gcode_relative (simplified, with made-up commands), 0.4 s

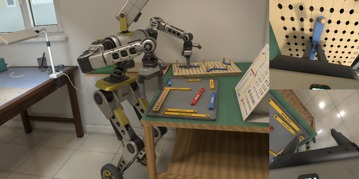R 490 -310 163, 0 0 -100, 0 -100 0, 110. L 165 506 42, 0 0 -100, 45 -89 0, 20. Base. Camera 1173 -1108 564, -66 67 -34, 73 68 -9

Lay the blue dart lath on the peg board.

T2 G91 G1 X0.2 Y0.0 Z-4.9 A0.0 B0.0 C0.0 S0.3
